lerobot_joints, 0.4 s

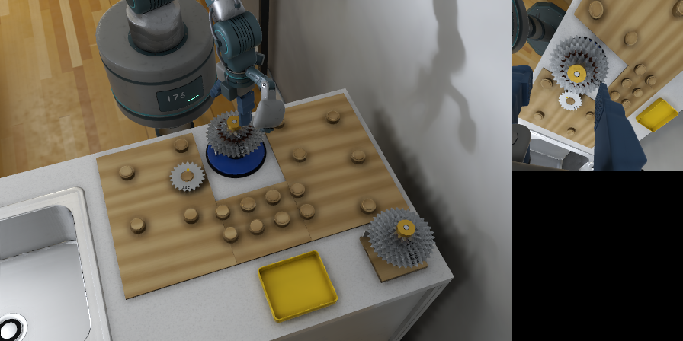R joints -6 14 118 0 44 83, 487 46 191, 6 1 -100, 97 23 6, 90. Torso joints 261. Base. Camera 1186 -298 1160, -48 26 -84, 47 88 0
{"j1.pos": -5.7, "j2.pos": 13.8, "j3.pos": 118.1, "j4.pos": 0.2, "j5.pos": 44.3, "j6.pos": 82.5, "grip.pos": 100, "t1.pos": 260.5, "forward.pos": 0.0, "left.pos": 0.0, "turn_left.pos": 0.0}

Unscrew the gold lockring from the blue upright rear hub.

{"j1.pos": -5.8, "j2.pos": 14.9, "j3.pos": 122.5, "j4.pos": 0.2, "j5.pos": 39.0, "j6.pos": 82.6, "grip.pos": 60, "t1.pos": 260.5, "forward.pos": 0.2, "left.pos": 0.1, "turn_left.pos": 0.0}
